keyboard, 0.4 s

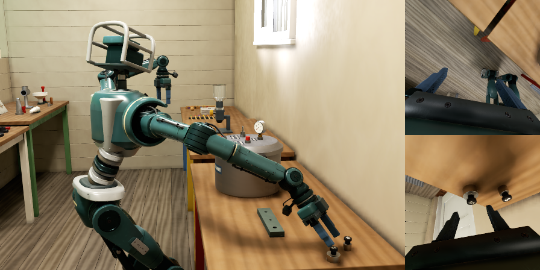R 380 556 1157, 55 77 -32, 50 1 87, 62. L -212 278 2243, 0 100 0, 49 0 -87, 110. Base. Camera 629, 0 20 98, 100 1 0

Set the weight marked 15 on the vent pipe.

R> f1 s1
